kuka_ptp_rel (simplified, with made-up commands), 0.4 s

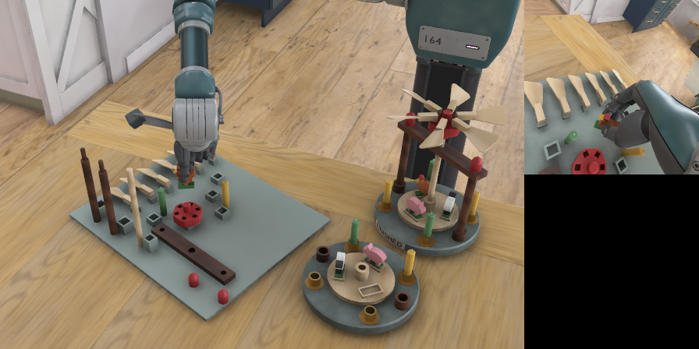R joints 105 53 -130 86 -82 100 8, 460 -398 83, 6 -13 -99, -92 -38 -1, 8, tips 15 35 124, 24 58 126, 7 60 125, -10 40 59, -21 40 54. Torso joints 640. Base. Camera 1322 143 869, -72 -32 -62, -40 92 0

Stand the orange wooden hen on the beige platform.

PTP_REL {A1 4.40, A2 -0.19, A3 0.57, A4 9.08, A5 -6.21, A6 1.63, A7 -7.38}
GRIP(0.0)
SET_ring({ring_x 0.1, ring_y 0.6, ring_z -1.1})
SET_little({little_x -0.5, little_y 1.2, little_z -2.3})
